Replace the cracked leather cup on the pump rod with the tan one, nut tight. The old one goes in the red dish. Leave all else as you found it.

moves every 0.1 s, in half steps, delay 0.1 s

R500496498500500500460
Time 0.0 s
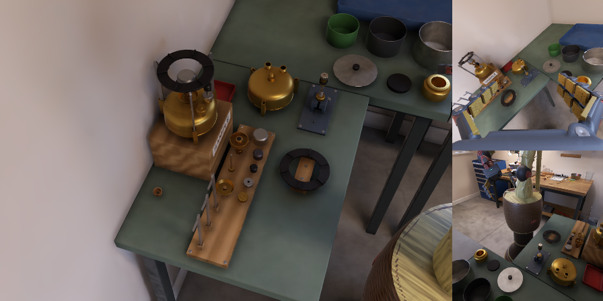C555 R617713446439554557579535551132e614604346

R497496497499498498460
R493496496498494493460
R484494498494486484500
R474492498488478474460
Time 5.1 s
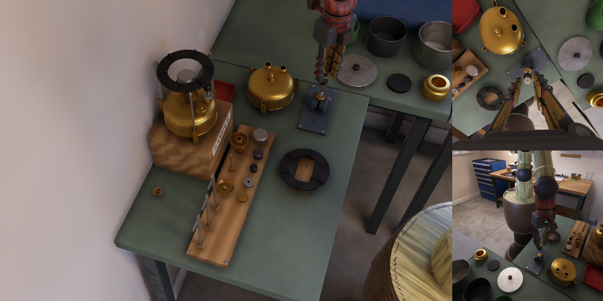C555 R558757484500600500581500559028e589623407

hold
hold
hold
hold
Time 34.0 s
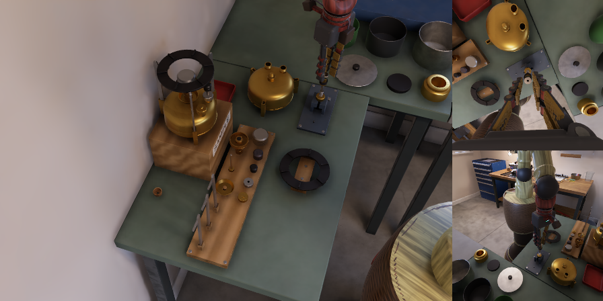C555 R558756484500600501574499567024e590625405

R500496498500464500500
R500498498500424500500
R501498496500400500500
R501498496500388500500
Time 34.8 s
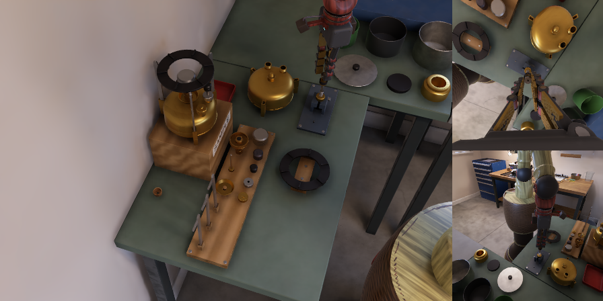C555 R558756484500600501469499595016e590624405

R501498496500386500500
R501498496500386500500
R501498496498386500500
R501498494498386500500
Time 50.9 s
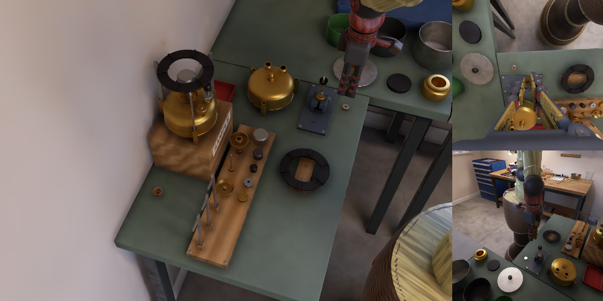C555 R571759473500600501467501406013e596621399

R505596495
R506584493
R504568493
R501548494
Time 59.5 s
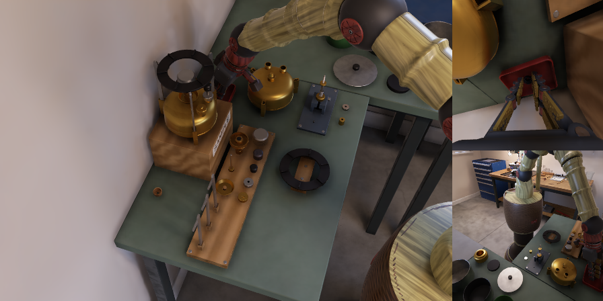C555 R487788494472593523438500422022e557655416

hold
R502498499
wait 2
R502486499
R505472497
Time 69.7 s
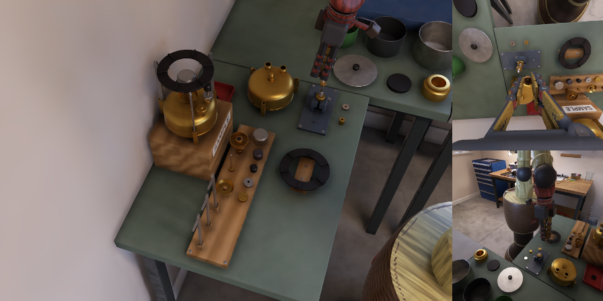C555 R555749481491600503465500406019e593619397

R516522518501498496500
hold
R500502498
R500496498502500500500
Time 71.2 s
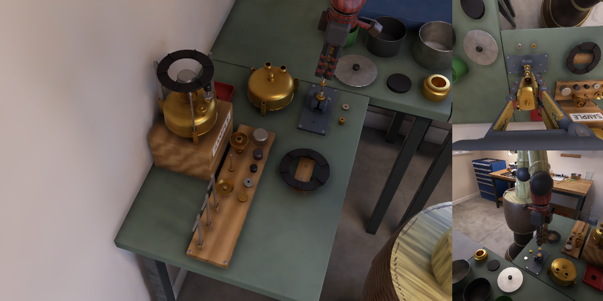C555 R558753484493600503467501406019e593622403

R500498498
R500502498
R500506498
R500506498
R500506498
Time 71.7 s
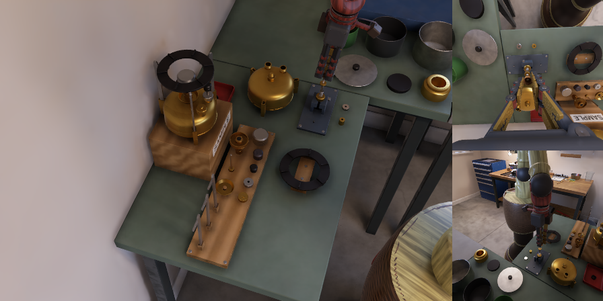C555 R558755484493600503467500406019e592623404

R500508498
R499508498
R499508498
R499506498
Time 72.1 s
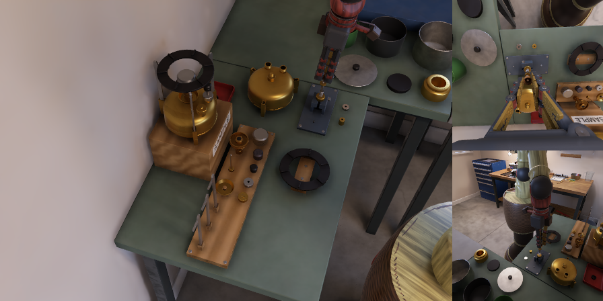C555 R558757485493600503467500406019e592624405

R500508498
R500508498
R501508496
R501506496
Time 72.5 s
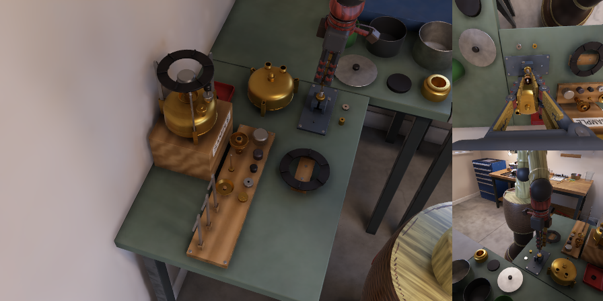C555 R558759485493600503467500406019e592625406

R501506496
R500506498
R500506498
R500504498
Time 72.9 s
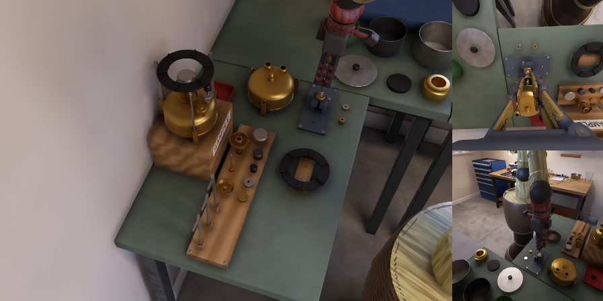C555 R558761485493600503467500406019e591626406

R500496498
hold
hold
hold
hold
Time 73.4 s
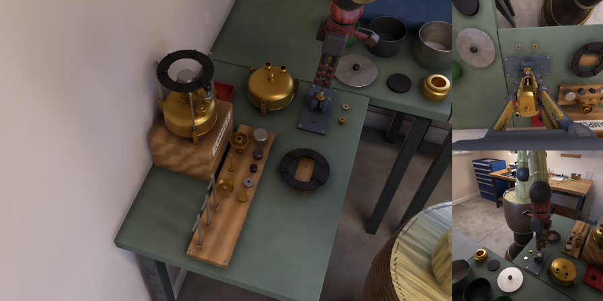C555 R558761485493600503467500406019e591626407

hold
R500496498500500500514
hold
hold
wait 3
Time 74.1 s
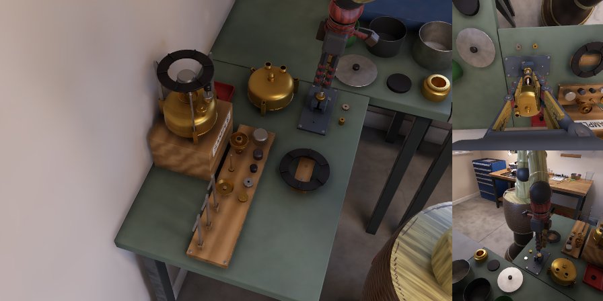C555 R558761485493600503467500406030e591626407

hold
hold
R499488496502500500496
R499474496
R503452495
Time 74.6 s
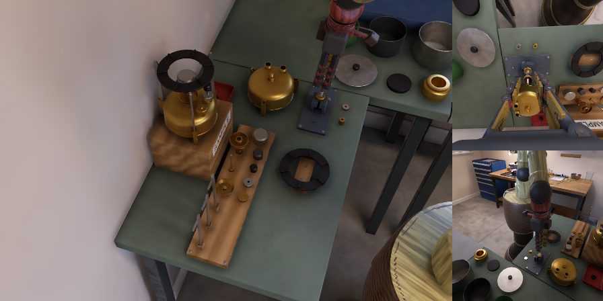C555 R558760485493600503467501406033e591625406

R511440488499500498500
R537452468498500493500
R560480448496500491500
R565520442496500491500
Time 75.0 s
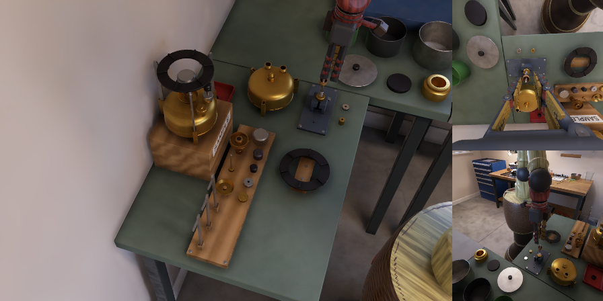C555 R561751482495600503467501406029e594620400

R555552451496500491500
R532582471
R513594491
R503588495
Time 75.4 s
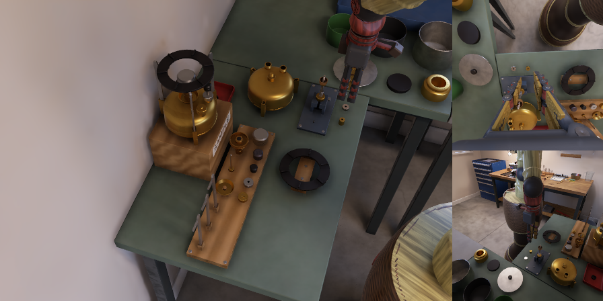C555 R572764472500600500467500406029e596621400

R503570497
R501546494
R501528494
hold
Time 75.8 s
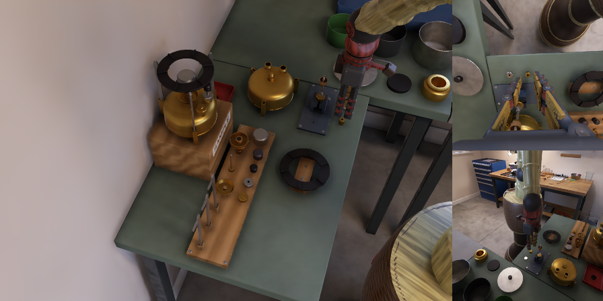C555 R572778472500600500467500406029e594628408

R500500498
hold
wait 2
R500504498500500500497
R500514498
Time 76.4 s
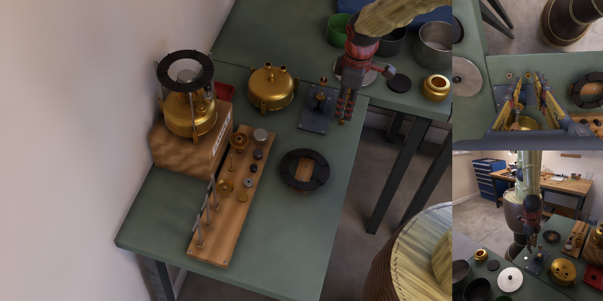C555 R572779472500600500467500406029e593629408

R500526498
R500532498
R500528498
R501520496
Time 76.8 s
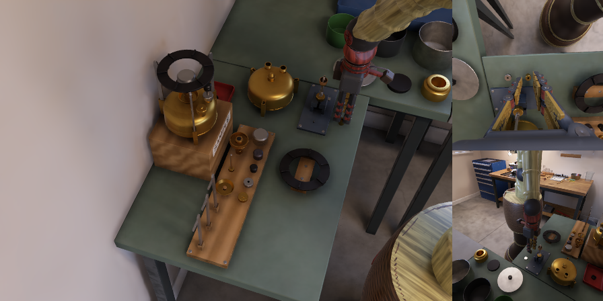C555 R572784473500600500467500406026e592632412

R500510498
R500502498
R500498498
R501498496500500500484
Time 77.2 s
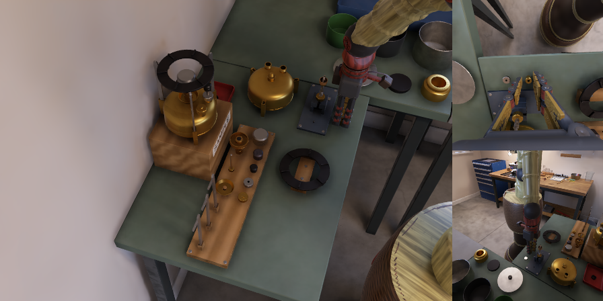C555 R572788473500600500467500406026e592634413

hold
hold
hold
hold
hold
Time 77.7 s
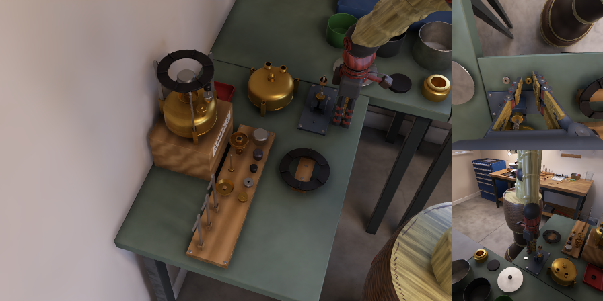C555 R573788472500600500467500406023e592634413

hold
hold
hold
R499496498502500500496
hold
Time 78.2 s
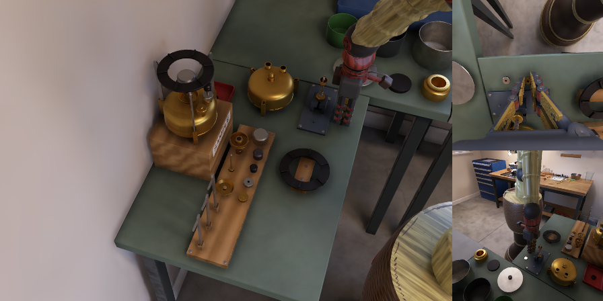C555 R573788473500600500467500406013e592634413

hold
hold
hold
hold
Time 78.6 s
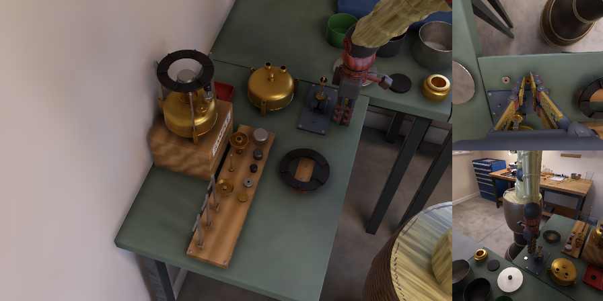C555 R572788472500600501467501406013e592634413

hold
R500484498
R500470498
R500446498
R501428496
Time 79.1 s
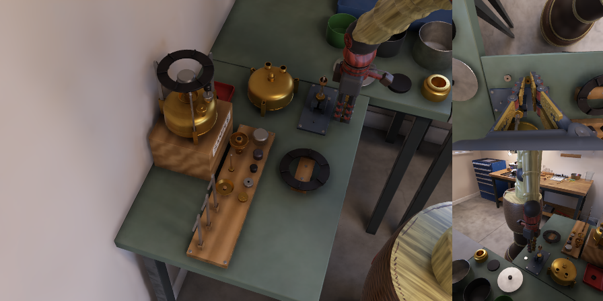C555 R572784473500600501467501406013e592633412

R500406498
R500394498
R498388500
R490390506
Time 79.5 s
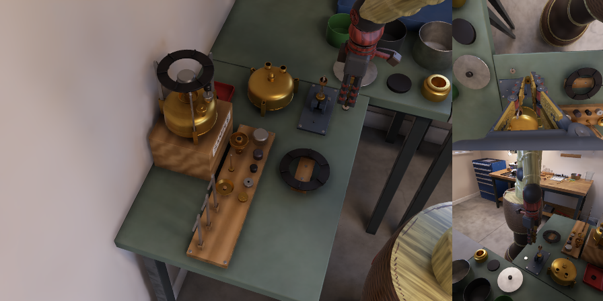C555 R573768473500600501467501406013e596623402

R468410523
R445438542
R435472550
R439496547
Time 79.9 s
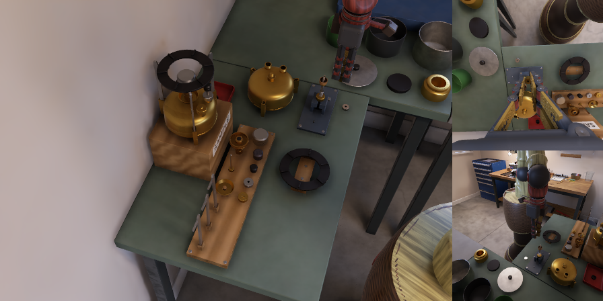C555 R565748479500600501467501406013e595618398

R462512528
R486516509
R500510498
hold
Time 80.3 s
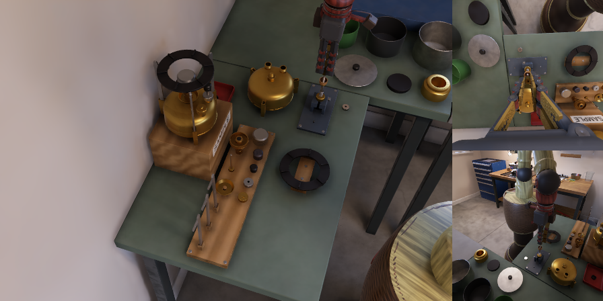C555 R558751485501600500467500406013e591623404

R500496498500500500500
hold
hold
hold
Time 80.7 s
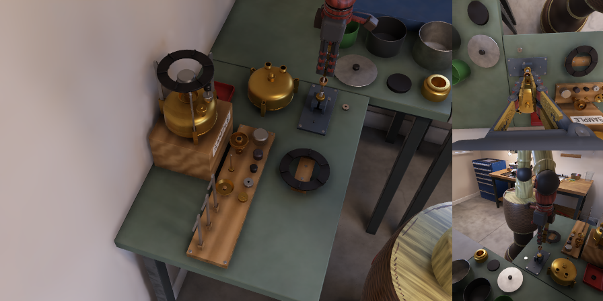C555 R558752484500600500467500406013e591623404

hold
R500500498
R500504498
R500508498
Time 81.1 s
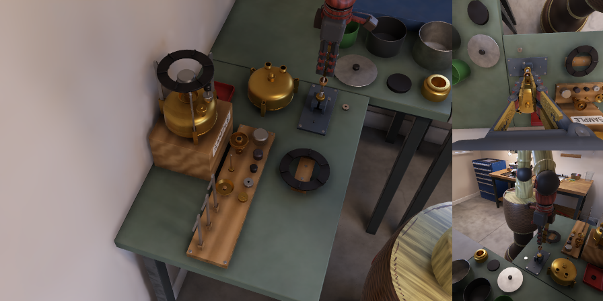C555 R558752485500600500467500406013e590623404

R500508498
R500508498
R500506498
R501506496
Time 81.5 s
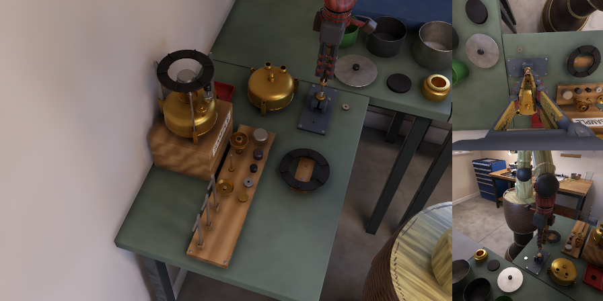C555 R558754485500600500467501406013e590624405

R501508496
R501510496
R500508498
R499508498
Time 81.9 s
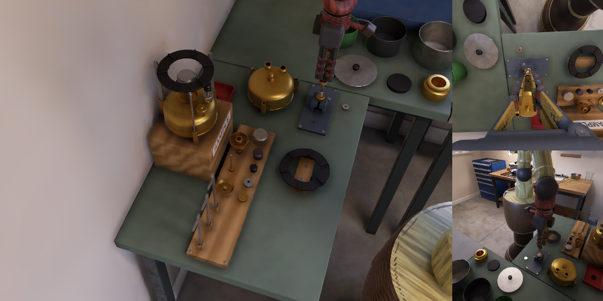C555 R558757485500600500467500406013e590625406

R500508498
R501506496
R501504496
hold
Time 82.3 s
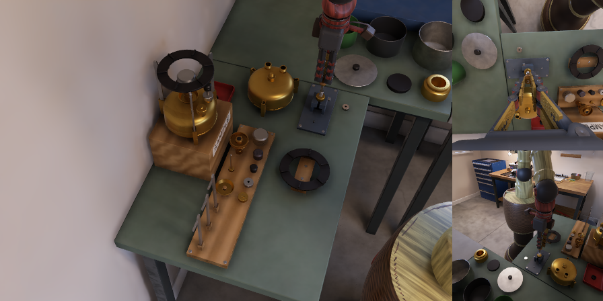C555 R558759485500600500467500406013e589626407

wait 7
R500496498500500500513
hold
hold
hold
hold
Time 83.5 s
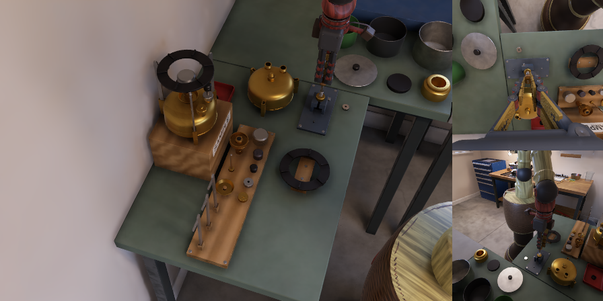C555 R558759485500600500467500406015e589626407

hold
hold
hold
R500488498500500500505
R500474498
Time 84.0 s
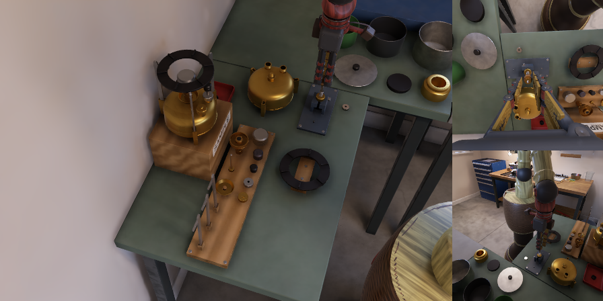C555 R558759485500600500467500406026e589626407

R511456498
R525450498
R558466499
R584494502
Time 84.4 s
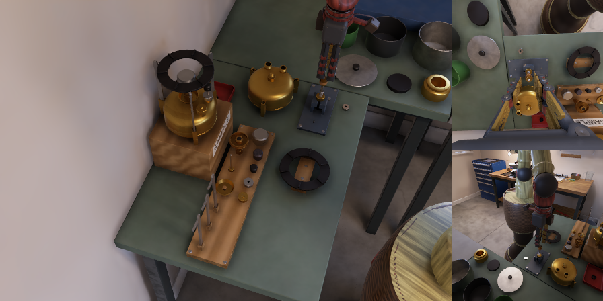C555 R560752485500600500467500406031e592623404

R582534501
R561566502
R531590499
R509596498
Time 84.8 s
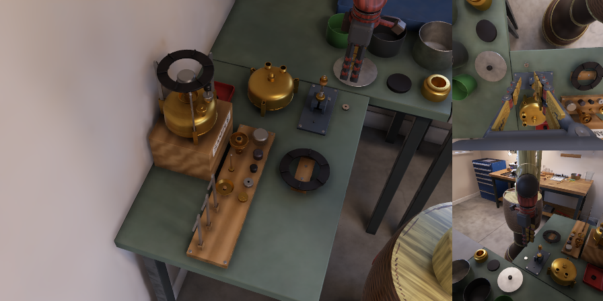C555 R576758485500600500467500406031e597624406

R501588496502500499500
R499572494
R501548496
R501528496
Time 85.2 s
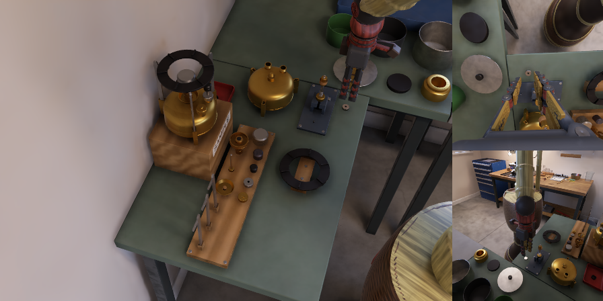C555 R577777486501600500467500406031e596632415

R500510498
hold
hold
hold
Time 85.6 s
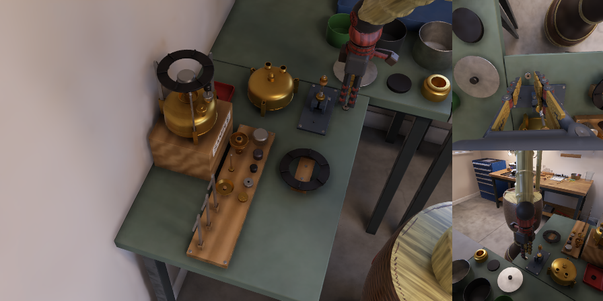C555 R577781486500600501467501406031e595635417

hold
R500504498500500500497
R500512498
R501526496
R500532498
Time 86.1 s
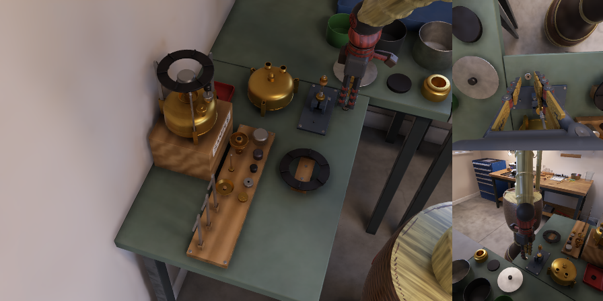C555 R577783486500600500467501406031e595636418

R501530496
R499518498
R499508498
R501502496
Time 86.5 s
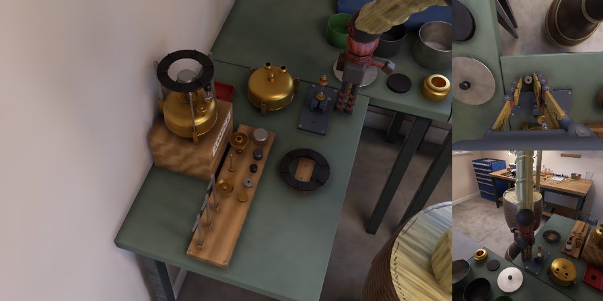C555 R577789486500600500467500406028e594639420

hold
hold
R499498498500500500484
hold
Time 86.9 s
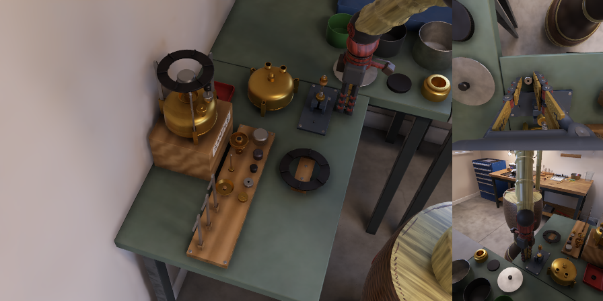C555 R577790486500600501467501406028e594640421

R500496498
hold
hold
hold
